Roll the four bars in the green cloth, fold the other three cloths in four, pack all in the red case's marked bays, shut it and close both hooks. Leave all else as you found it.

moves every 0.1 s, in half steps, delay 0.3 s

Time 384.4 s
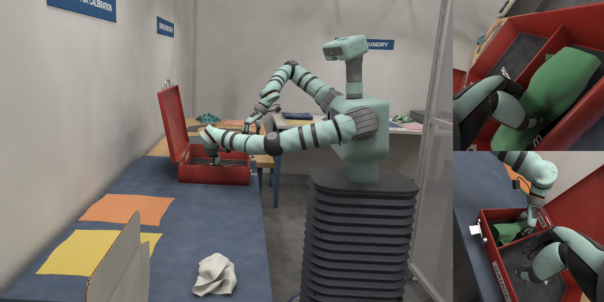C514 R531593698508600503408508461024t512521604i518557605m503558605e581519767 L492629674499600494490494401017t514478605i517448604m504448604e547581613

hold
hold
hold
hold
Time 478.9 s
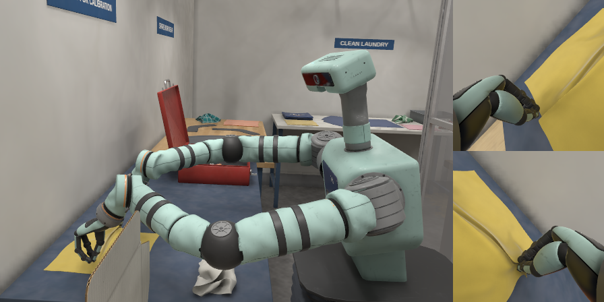C514 R424626530499600500400499503000t511530605i518538604m503539605e508578575 L423626476499600500600501497000t511466604i518461604m503460604e504591428

R511456500 L511456500t501498499i500499500
R513456501 L511454500
R513454501 L513454499
R513454499 L513454499m500501500
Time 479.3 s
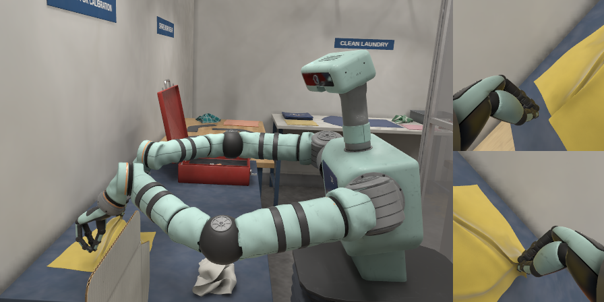C514 R425618530499600500400499503000t511530605i518538604m503539605e508575576 L424618476499600500600501497000t511466604i518460605m503459605e503588427

R513456499 L513456499
R513456501501500497500 L513458499
R513460501 L513460499
R513462499e501478497 L513462499
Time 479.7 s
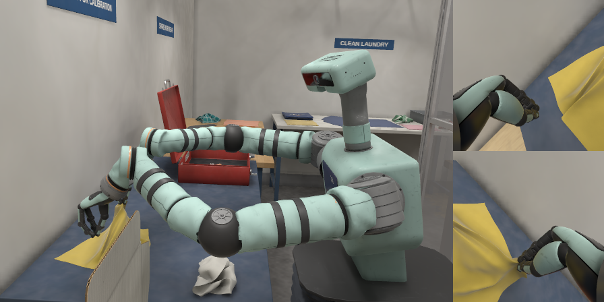C514 R427609530499600500400499503000t511530605i518538604m503539605e508570578 L426608476499600500600501497000t511467604i518461604m504459605e503584426

R511468500 L511466500
R507474501 L509472501
R504484500
hold
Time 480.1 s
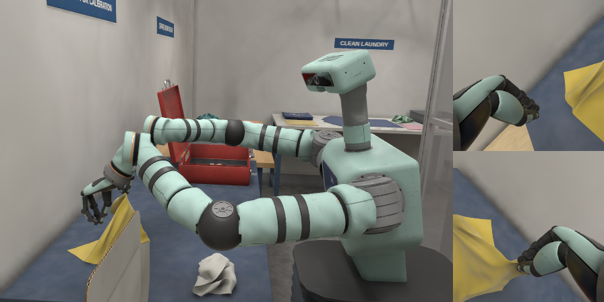C514 R429601530500600500400500503000t511530605i518538604m503539605e509565579 L428601476499600500600501497000t511467604i518461604m504460605e503580425

L502498499
Lt501497499
hold
R504496500
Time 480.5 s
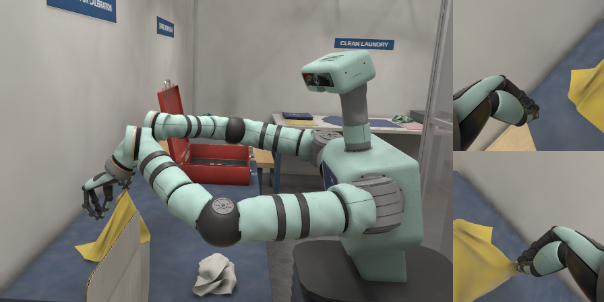C514 R430598531500600500400500503000t511530605i518538604m503539605e509563579 L428598476499600500600501497000t511467604i518461604m504460605e502579425

hold
hold
hold
R501504504 L502504506t501497499i501498501
R501512508 L502512510t501499499i501496501m500498500
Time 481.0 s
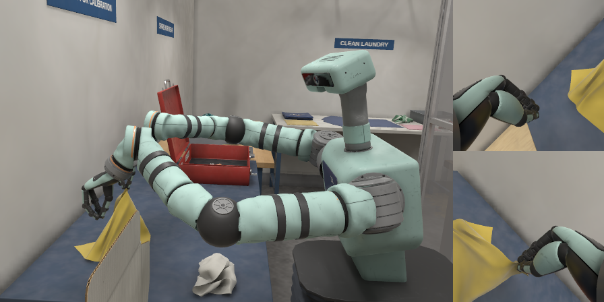C514 R430598531500600500400500503000t511530605i518538604m503539605e509563579 L428598476499600500600501497000t511468604i518461604m504460605e502579425

R499516513 L500518515t501504500i501488502m500493500
R498520516 L499522520t500502500i500493501m500495500
R499522518 L497526520t500507500i500489500m500491500
R499524520 L497530520t500502501i500494500m500496501
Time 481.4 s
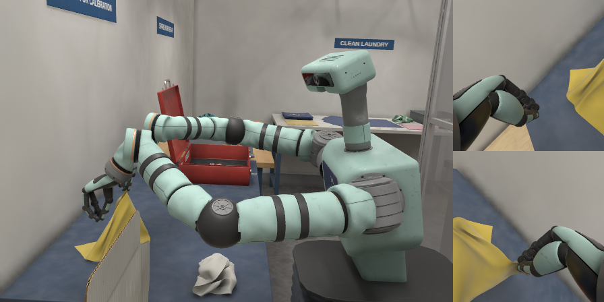C514 R430600531500600500400500503000t511530605i518538604m503539605e509564580 L428600477500600500600500497000t511467604i518460605m504459605e502579426

R497526520 L498530522t501506501i500489500m500492501
R497526519 L499532524t501502500i500496499m500497500
R497528520 L499532524t501507500i500493499m500493500
R497528520 L498532522t500501500i499500499m500499500
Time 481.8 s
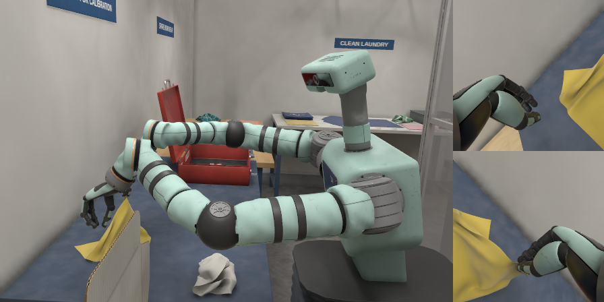C514 R428606536500600500400500503000t511530605i518538604m503539605e510567582 L427607482500600500600500497009t512472604i518450606m504451605e502582430

R499528520 L498532522t500505500i499495500m500494500
R499524518 L497528520t500502500i500498500m500497500
R498522516 L497524520t500508500i500492500m500492500
R498520516 L499524518t500502500i500498500m500498500
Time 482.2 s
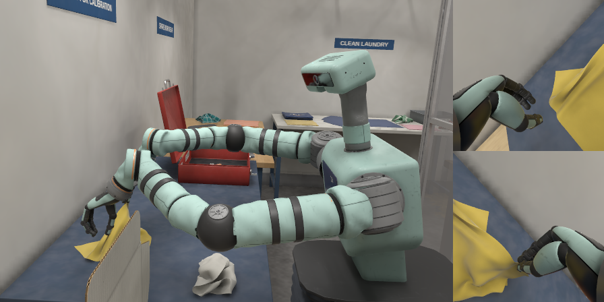C514 R427613540500600500400500503000t511530605i518538604m503539605e510571585 L426615488500600500600500497019t512477604i518445605m504445606e502585434

R499516513 L499520513t500506500i500494500m500494500
R500512511 L502514510t500508500i500492500m500492500
R502506506 L502506506
hold
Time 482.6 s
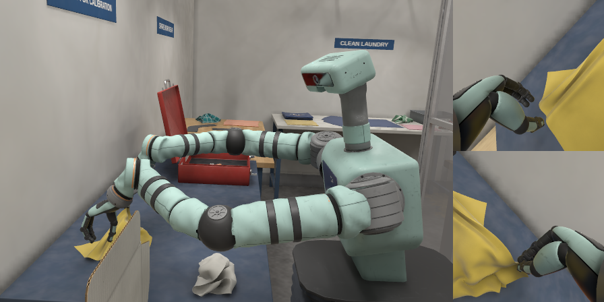C514 R426618544500600500400500503000t511530605i518538604m503539605e511574586 L424621492500600500600500497030t512482604i518439605m504439605e502588439

hold
hold
hold
hold
hold
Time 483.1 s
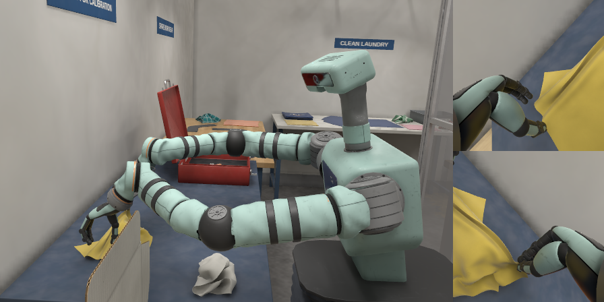C514 R426620545500600500400500503000t511530605i518538604m503539605e511575587 L424623493500600500600500497046t512489604i518431605m504431606e502588441

R503496497 L503498497
hold
R504496499 L504496499
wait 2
L504502500
L503510501
L501516502
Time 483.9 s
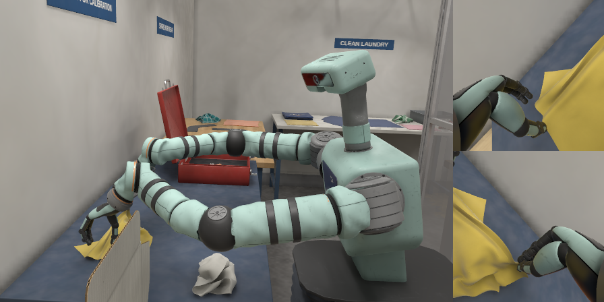C514 R426620545500600500400500503000t511530605i518538604m503539605e511575587 L424623493500600500600500497046t512490604i518431605m504431606e502588441

L501520504i500501500m500501500
L503522503
L503520503
L501520504t500499500
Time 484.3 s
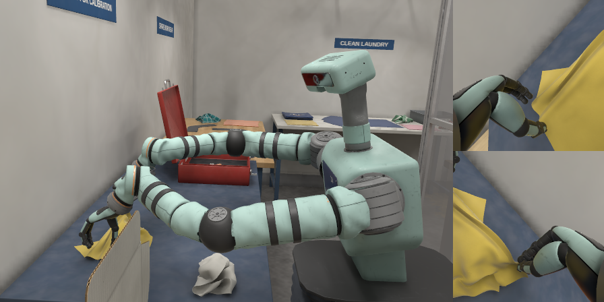C514 R426620545500600500400500503000t511530605i518538604m503539605e511575587 L424626494500600500600500497046t512490604i518431605m504431606e502590441

L501520504
L503516501
L503512501
hold
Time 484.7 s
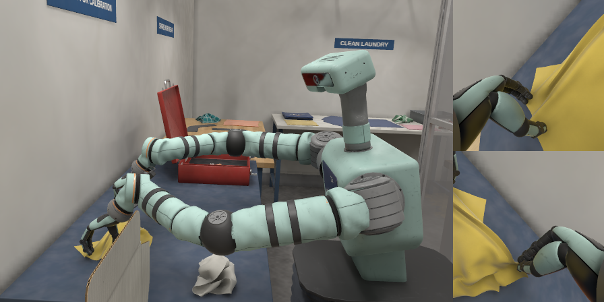C514 R426620545500600500400500503000t511530605i518538604m503539605e511575587 L424632495500600500600500497045t512490604i518432605m504432606e503592443

L504504499500500500500
Lt501500500
hold
Lt501497500i500503500m500503500
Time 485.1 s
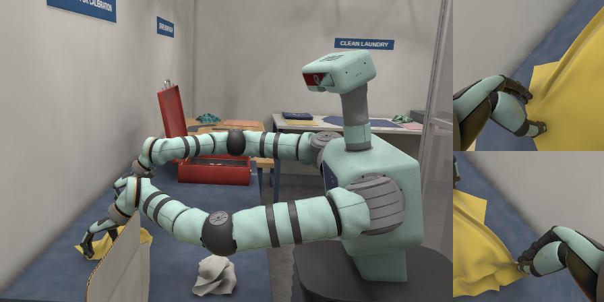C514 R426620545500600500400500503000t511530605i518538604m503539605e511575587 L424634495499600500600501497044t512489604i518432605m504432605e503593444

Lt500495500i500505500m500505500
R502496499
Lt500495500i500505500m500505500
Li500505500m500505500
Lt501496500m500505500
Lt501496500i500505500m500505500
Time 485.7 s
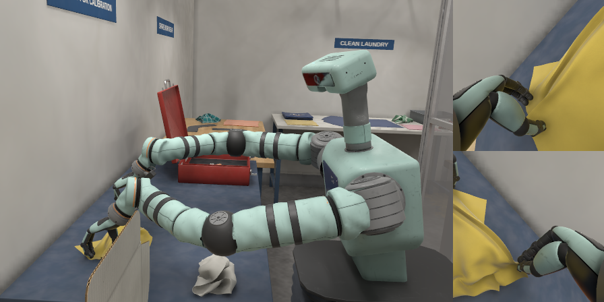C514 R426620545500600500400500503000t511530605i518538604m503539605e511575587 L423634495499600500600501497038t512487604i518435605m504436605e503593444

Lt500496500i500504500m500505500
Lt500496500i500504500m500505500
Lt500496500i500504500m500505500
Lt500495500i500504500m500505500
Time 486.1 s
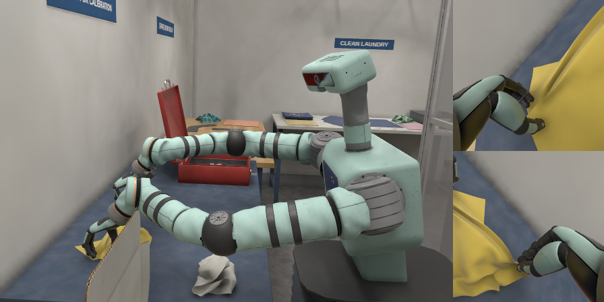C514 R426620545500600500400500503000t511530605i518538604m503539605e511575587 L423634495499600500600501497030t512483604i518440605m504442605e503593444

Li500504500m500505500
Lt500495500i500504500m500505500
Lt500495500i500504500m500505500
Lt500495500i500504500m500505500
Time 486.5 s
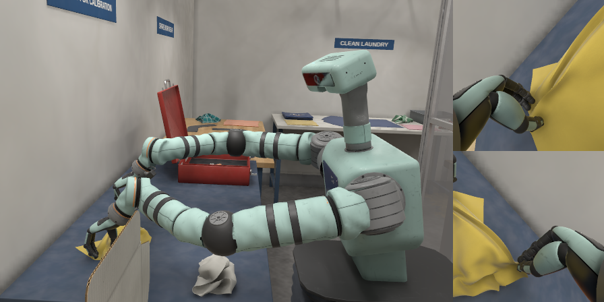C514 R426620545500600500400500503000t511530605i518538604m503539605e511575587 L424633495499600500600501497021t512480604i517444605m504448605e503593444

Lt500495500i500504500m500505500
Lt500495500i500504500m500505500
Lt500494500i500504500m500505500
Lt500494500i500504501m500506500
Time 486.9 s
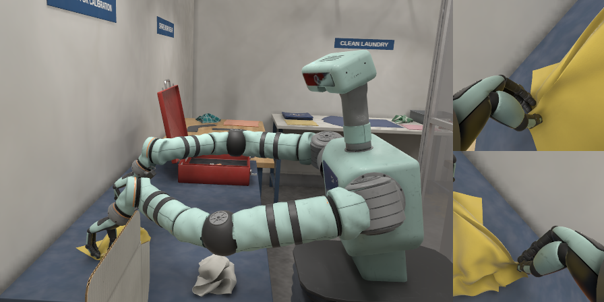C514 R426620545500600500400500503000t511530605i518538604m503539605e511575587 L424633495499600500600501497012t512476605i517449605m504453605e503593444

Lt500498499i500505500
Li500506499m500501499
Li500507498
hold
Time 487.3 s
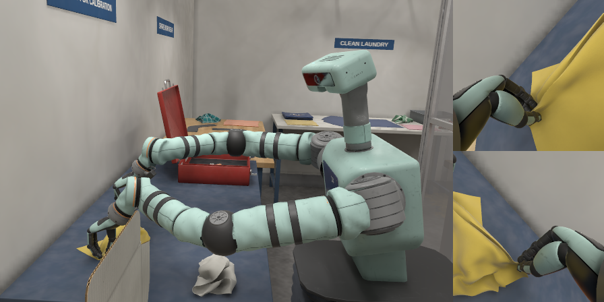C514 R426620545500600500400500503000t511530605i518538604m503539605e511575587 L424633495499600500600501497005t512473605i517453606m504458606e503593444

Li500501500m500501500
L504504499t501493499i500503499m500503499
Lt501489497i499505497m500504498
Lt501487496i499507497m500505498
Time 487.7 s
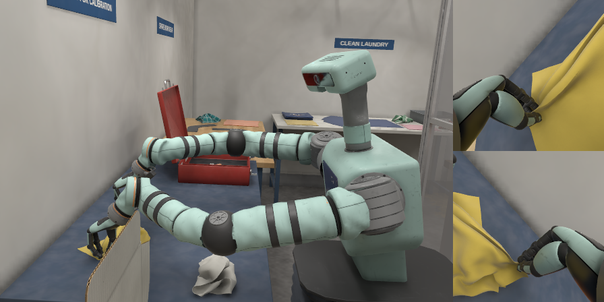C514 R426620545500600500400500503000t511530605i518538604m503539605e511575587 L423633495499600500600501497003t512474605i518458605m504459605e503593444

Lt501487496
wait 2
R502494499 L503494497
R502492499 L503484497e497486499
R502490499 L504472499
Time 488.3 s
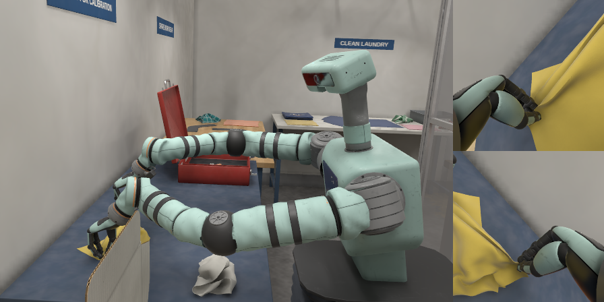C514 R426620545500600500400500503000t511530605i518538604m503539605e511575587 L423634495499600500600501497000t513472604i517458605m503459605e503593444

R504490500 L506462498t501489497
R506488500 L506460500
R504486500 L504458499
R503486501 L504458499i500507497
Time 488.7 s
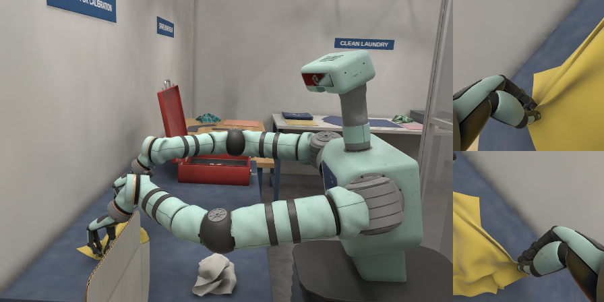C514 R426619545500600500400500503000t511530605i518538604m503539605e511575587 L423631495499600500600501497000t513471604i517458605m503460606e503591443

R504486500 L504460499i500508497
R506484500 L506462498
R506478500 L508460499
R507472501 L510460498m501505497
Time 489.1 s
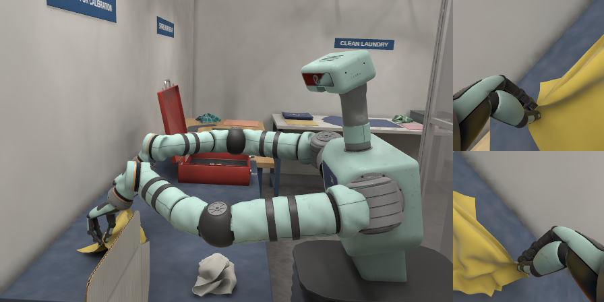C514 R426617545500600500400500503000t511530605i518538604m503539605e511574587 L424622495499600500600501497000t513470604i517458605m503460606e502587443

R509468501 L510458498
R511464500 L512458497
R512462502 L512458497
R511462500e502478499 L514458497
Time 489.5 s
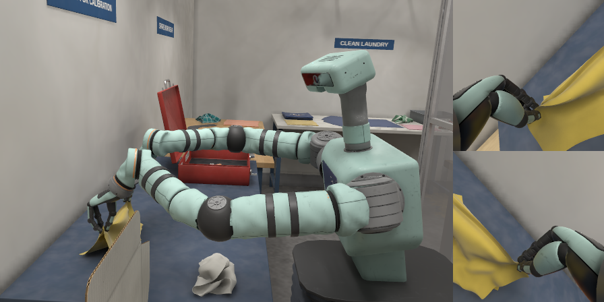C514 R427613546500600500400500503000t511530605i518538604m503539605e512572588 L425614495499600500600501497000t513470604i518459605m503459606e501584442

R511462500 L514460497499500498500
R511464500 L512464497
R511468500 L512466497
R509472501 L510470498
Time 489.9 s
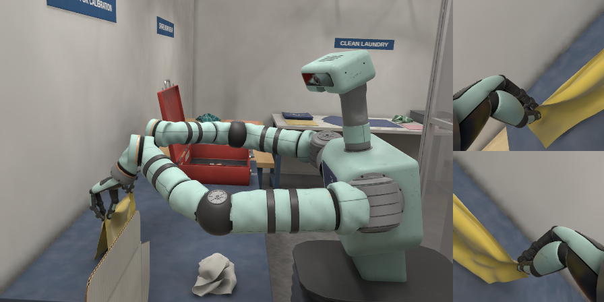C514 R428605546500600500400500503000t511530605i518538604m503539605e513567589 L426606495499600500600501497000t513470604i518459605m504459606e501580441

R508476499 L510476498
R506484500 L507486497
L503494497
hold
